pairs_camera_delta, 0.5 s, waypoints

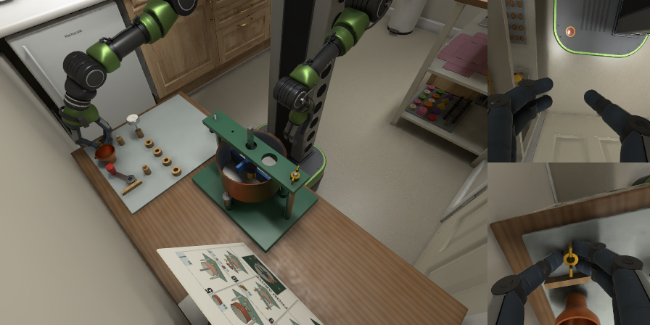R -452 -64 830, 4 60 80, 81 -49 33, 12, tips 0 -15 146, 12 13 147, -12 15 147. L 191 -97 943, 4 60 80, 73 -56 38, 36, tips 0 27 146, 12 -26 147, -12 -26 147. Base. Camera 1429, -4 -60 -80

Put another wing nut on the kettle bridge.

R: position x=+6 y=-13 z=-21 grip=-12 thumb thumb_x=+0 thumb_y=+8 thumb_z=-3 index index_x=+0 index_y=-7 index_z=-3 middle middle_x=+0 middle_y=-8 middle_z=-3 | L: position x=+0 y=+0 z=+0 grip=+1 thumb thumb_x=+0 thumb_y=+1 thumb_z=+0 index index_x=+0 index_y=+0 index_z=+0 middle middle_x=+0 middle_y=+0 middle_z=+0 | base forward=+0 left=+0 turn_left=+0.0
